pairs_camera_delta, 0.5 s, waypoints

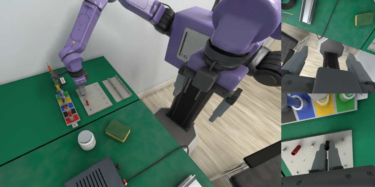R -306 -12 738, -7 67 74, -57 -64 52, 9. L 135 21 345, -7 67 74, -70 -57 44, 94. Base. Camera 600, 7 -67 -74

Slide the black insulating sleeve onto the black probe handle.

R: position x=+6 y=-55 z=-69 grip=-1 | L: position x=+0 y=+0 z=+0 | base forward=+0 left=+0 turn_left=+0.0
